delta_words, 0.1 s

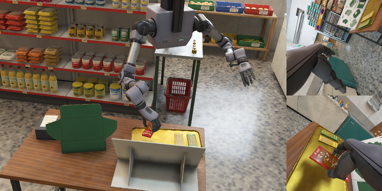R 85 1038 1385, 1 100 0, 94 -1 -34, 47, tips 15 17 124, 23 78 125, 5 79 125, -14 78 122, -34 73 109. L 704 914 1712, 35 78 -51, 37 38 84, 96, tips 15 12 123, 26 -105 124, 5 -106 125, -16 -106 122, -40 -102 103. Base. Camera 1137, 2 52 86, 100 -4 0

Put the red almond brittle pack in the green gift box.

R left 50 up 18 away 5 cw 10 close 15t502517497i499490499m500495499r500498500l500500500 L right 0 tipaway 0 B500500500
